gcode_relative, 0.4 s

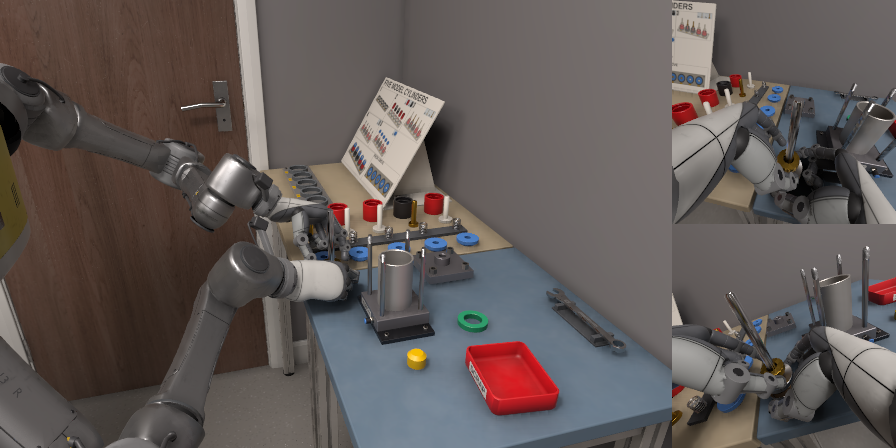R 619 50 17, 31 75 -59, 93 -38 0, 36, tips 13 14 134, 16 86 135, 7 47 78, -11 44 69. L 620 61 53, 28 -55 -78, -89 -45 0, 29, tips 13 -19 134, 16 -82 135, 6 -47 79, -11 -44 70. Base. Camera 444 -740 500, 21 89 -42, 97 -24 -2

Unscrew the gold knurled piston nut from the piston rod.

T1 G91 G1 X-8.0 Y-23.6 Z4.6 A-9.0 B3.7 C1.4 S45.2
T1 M100 (thumb) -0.8 -5.7 -0.1
T1 M100 (index) -0.2 2.4 0.0
T1 M100 (ring) 0.0 -0.2 1.1
T2 G91 G1 X0.8 Y-0.5 Z-1.0 A0.0 B0.1 C-9.3 S39.7
T2 M100 (thumb) -0.9 7.4 0.0
T2 M100 (index) 0.0 -8.1 0.0
T2 M100 (ring) 0.0 0.8 1.3
